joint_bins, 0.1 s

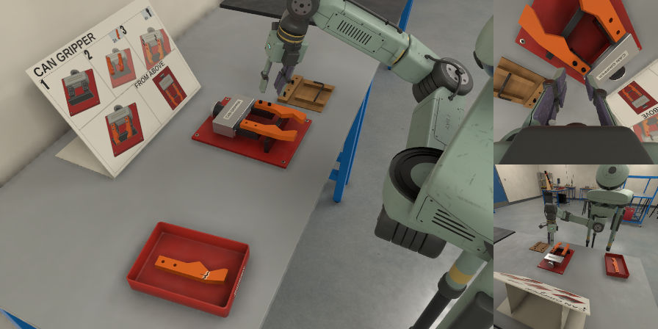R joints 80 95 -63 103 99 -100 -119, 685 -217 117, 26 7 -96, 56 80 21, 34. Torso joints 591. Base. Camera 185 507 712, 44 -55 -71, -79 -62 -2

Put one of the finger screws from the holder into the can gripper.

128 137 117 112 133 131 152 65 129 128 128 128
